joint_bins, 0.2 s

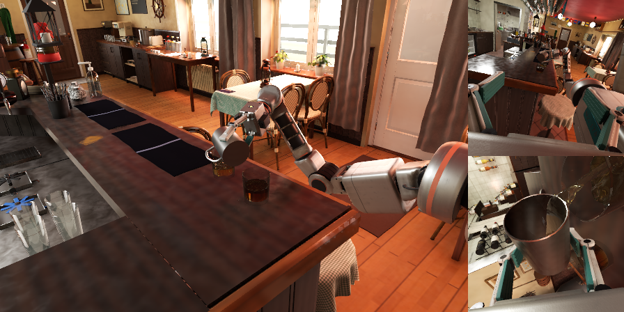R joints 5 63 73 84 -135 128 14, 382 -763 134, 90 24 -35, -36 -2 -93, 82. L joints 69 33 -11 130 -92 79 -11, 334 75 298, 3 -100 -7, -100 -3 1, 144. Torso joints 318. Camera 925 -64 539, -56 -70 -44, -77 64 -4

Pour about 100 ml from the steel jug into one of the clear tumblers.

129 128 128 127 129 128 129 128 128 128 128 128 128 128 128 255 128
